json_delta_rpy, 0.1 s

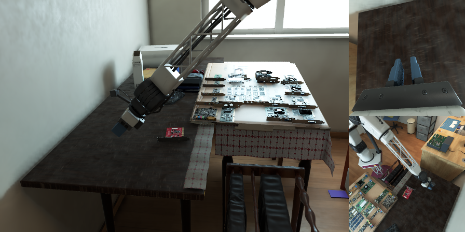R 710 781 92, 47 51 -72, 74 -68 0, 19. Camera -292 1214 595, 76 -52 -39, -57 -82 -4

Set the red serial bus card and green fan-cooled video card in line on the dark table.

{"arm": {"position": {"x": -3.0, "y": -18.3, "z": -0.7}, "rotation": {"roll": 0.1, "pitch": 0.0, "yaw": 0.6}}}
